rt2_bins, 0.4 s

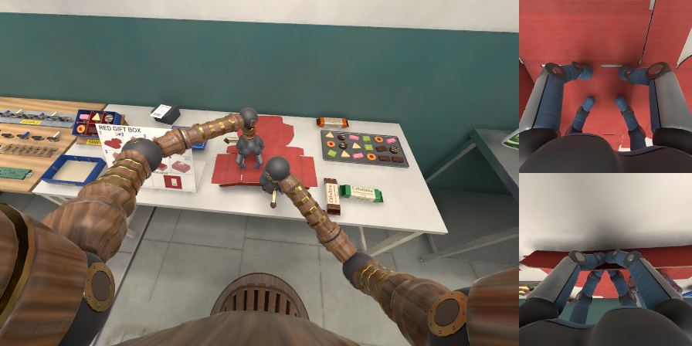R 588 -23 902, 36 -1 -93, 68 69 26, 4, tips 0 -11 178, 12 0 179, -1 13 179, -13 2 179. L 746 109 870, 0 0 -100, 67 74 0, 70, tips 0 44 179, 45 0 178, 0 -45 178, -45 -1 178. Base. Head 5 55. Camera 104 7 1683, 57 5 -82, 9 -100 0

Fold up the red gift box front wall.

0 128 127 128 128 128 128 243 128 122 129 135 127 130 128 135 130 121 128 130 128 128 128 128 128 128 164 128 128 128 128 128 129 129 128 129 128 129 129 128 128 128 128 128
